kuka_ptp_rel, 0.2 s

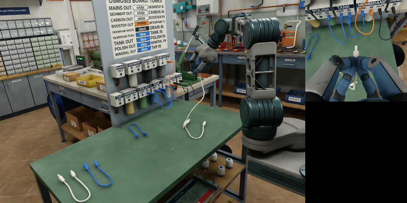R joints -66 115 3 90 -46 51 138, 535 -45 280, 60 1 -80, -62 -63 -48, 1, tips 0 -9 159, 10 0 160, 0 12 159, -12 0 159. Torso joints 578. Base. Camera -134 903 538, 69 -64 -34, -70 -71 -8

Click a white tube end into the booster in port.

PTP_REL {A1 6.82, A2 -9.53, A3 6.19, A4 -10.23, A5 -1.25, A6 2.17, A7 -0.12}
GRIP(0.0)
